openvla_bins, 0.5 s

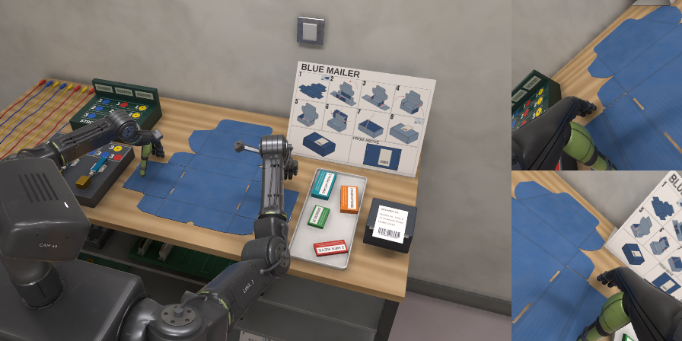R 60 46 1396, -2 83 56, 31 -53 79, 96, tips 15 -12 123, 21 106 124, 4 106 125, -13 107 122, -28 104 102. L -330 -22 1509, -2 82 57, -32 53 -78, 96, tips 15 12 123, 21 -106 124, 4 -106 125, -13 -107 122, -28 -104 102. Base. Camera 1868, -3 -74 -67

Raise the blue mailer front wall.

128 146 140 128 129 129 255 128 128 128 128 128 128 128 128 128 128 128 128 128 128 128 127 139 134 128 128 128 255 128 128 128 128 128 128 128 128 128 128 128 128 128 128 128 128 128 128
